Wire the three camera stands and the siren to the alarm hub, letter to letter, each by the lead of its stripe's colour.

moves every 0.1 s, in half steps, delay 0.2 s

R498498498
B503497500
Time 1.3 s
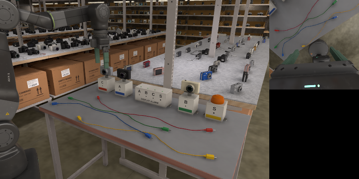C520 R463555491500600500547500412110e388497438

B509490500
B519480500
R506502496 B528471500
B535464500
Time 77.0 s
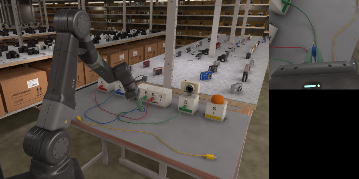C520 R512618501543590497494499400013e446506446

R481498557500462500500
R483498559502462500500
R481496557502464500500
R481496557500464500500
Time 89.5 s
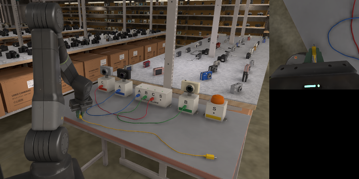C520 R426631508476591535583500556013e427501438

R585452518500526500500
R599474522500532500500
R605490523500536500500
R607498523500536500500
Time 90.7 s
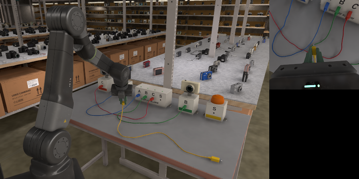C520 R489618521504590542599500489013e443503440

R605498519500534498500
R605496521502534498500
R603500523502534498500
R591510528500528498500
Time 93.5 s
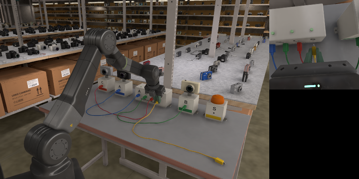C520 R538625542524590536584500445013e467524465

R508498510
R508496510
R511496515504500498500
R513496519506500496500
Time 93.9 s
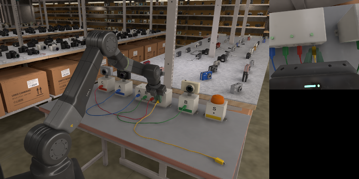C520 R539625544523591535584500445013e469526467

R513498519
R513498519506500494500
R513498519
R513498519
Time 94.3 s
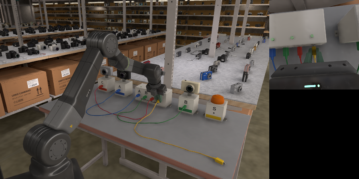C520 R540625545522591535584500445013e469527467

hold
hold
R515498521
R517498523508500494500
hold
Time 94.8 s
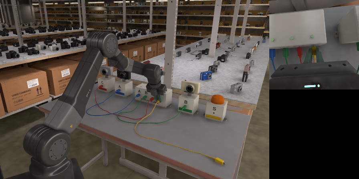C520 R540625545523591535584500445013e469527468

hold
hold
hold
R509498512504500496500
R504498506
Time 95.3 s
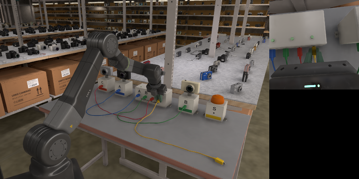C520 R540625545523591536584500445013e470527468

R500498500502500498500
R498498496
R496498494
R496498494500500500500
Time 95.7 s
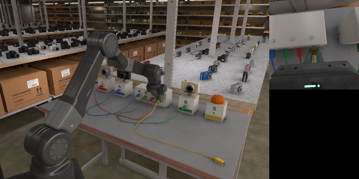C520 R540625546523590536584500446013e469527467

hold
hold
R496498494500500502517
hold
hold
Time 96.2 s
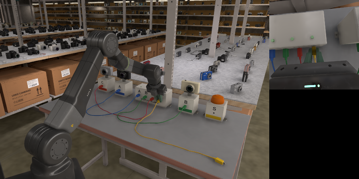C520 R540625546524590537584500446013e469526467

R496498494498500500500
hold
hold
hold
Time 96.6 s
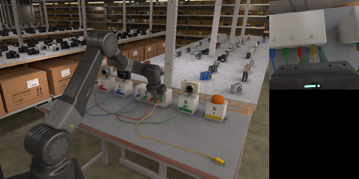C520 R540625545524590536584500446030e469526467

hold
R494486490
R491474482
R486454461500504500500
R487444443500510500500
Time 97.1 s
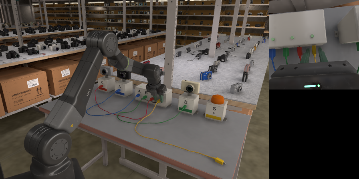C520 R539624545523590536584500445030e468526466

R505456424500522500500
R526478415500534500500
R536490414500538500500
R536492414500538500500
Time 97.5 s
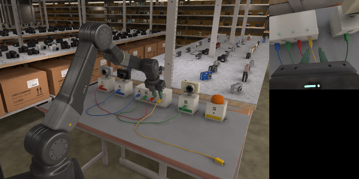C520 R538615533527590534579500438030e464517457

R536494414500538500500
R536494414500538500500
R536494414500538500500
R536494414500538500500
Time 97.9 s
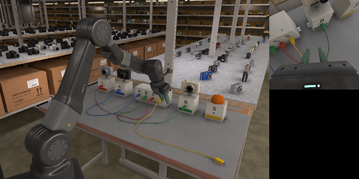C520 R546613514535590525557500418030e464513449

R536496416498538500500
R536496416498538500500
R534498413500538500500
R534500413500538500500
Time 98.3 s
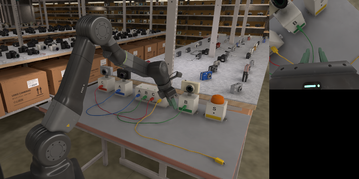C520 R554612496540590514531500405030e466511443

R534502413500538500500
R534504415498538500500
R532508415498538500500
R532510415500538500500
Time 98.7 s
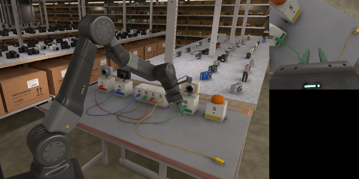C520 R562613477542591502503501400030e469510439

R532510413500538500500
R532512413500538498500
R532516415500538498500
R532518415498538500500
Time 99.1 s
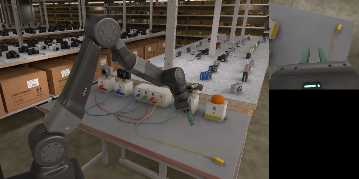C520 R570615458540591489474500404030e475511435

R532516415498538500500
R532516417500536500500
R528516421500534500500
R523514431500532500500
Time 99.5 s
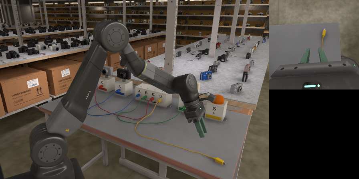C520 R577619439536591478447500415030e483515431

R516508451500524500500
R509504470498514500500
R503500486
R500500496
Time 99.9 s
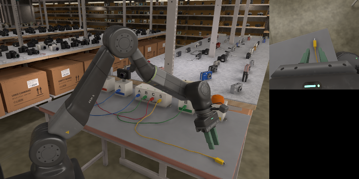C520 R583622424529591471429500430030e490519428

hold
hold
hold
hold
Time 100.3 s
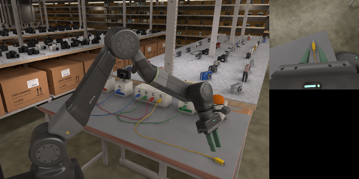C520 R583623422529591469427500432030e491519427

R498498502
hold
R498498502
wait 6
R502510496
R506524492
R511540488502498498500
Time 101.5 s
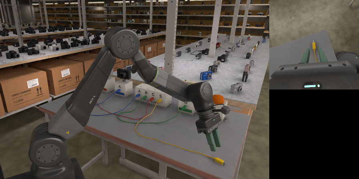C520 R584623423529591469427500432030e491519428

R513546485
R511542484
R506528490
R500514496
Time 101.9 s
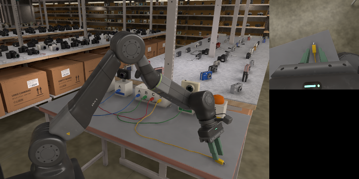C520 R586632420529591470428501431030e496523427

hold
R498498500
R498498500500500500470
hold
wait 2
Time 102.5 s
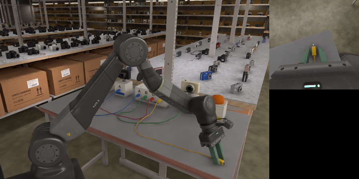C520 R587635419529591470428501431030e498525427

hold
hold
hold
hold
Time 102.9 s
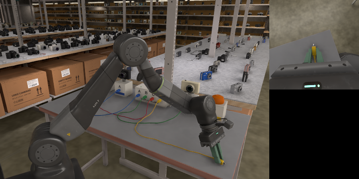C520 R587635419529591470428501431013e498525427

R500484504500498500500
R500468508500494500500
R501444516500488500500
R503428526500482500500
R506436536500474500500
R508458544500466500500
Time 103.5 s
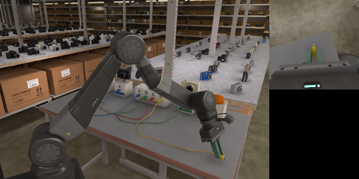C520 R587628421531591472431501427013e495522427

R510478546500462500500
R508492546500462500500
R506496546500462500500
R506496548500462498500
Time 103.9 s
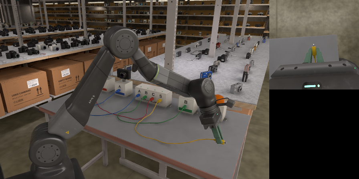C520 R589618430537591480451500413013e490519428

R508496548500464498500
R508498548500464500500
R506498546500462500500
R504498546500462500500
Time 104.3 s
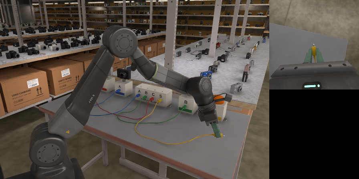C520 R591618441542590490477500403013e489519430

R506496546502462500500
R506498548502462500500
R504498548500462500500
R504496546500464500500
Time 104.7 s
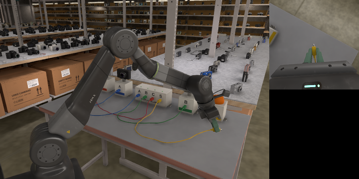C520 R593618451542591503506500400013e490520432

R504496546500464500500
R504498546500462500500
R504498546500462500500
R504496546500462500500
